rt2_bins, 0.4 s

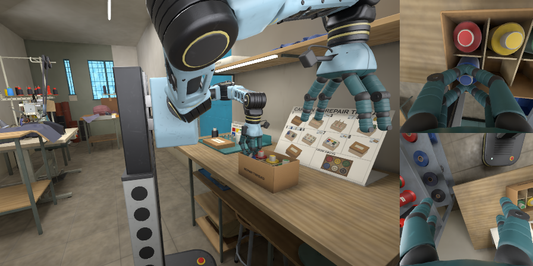R 335 -441 295, 0 0 -100, 0 100 0, 112, tips 19 -66 131, 19 66 131, -19 66 131, -19 -66 131. L 345 -48 103, -3 12 -99, 25 -96 -12, 0, tips 19 4 130, 19 -6 131, -19 -5 130, -19 4 130. Base. Camera -2 -739 354, 19 96 -20, 98 -20 -5

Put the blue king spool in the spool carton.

0 128 128 128 128 128 128 0 128 128 128 128 128 128 128 128 128 128 128 128 127 128 124 128 128 128 255 128 131 130 128 124 132 128 125 131 128 131 131 128 128 128
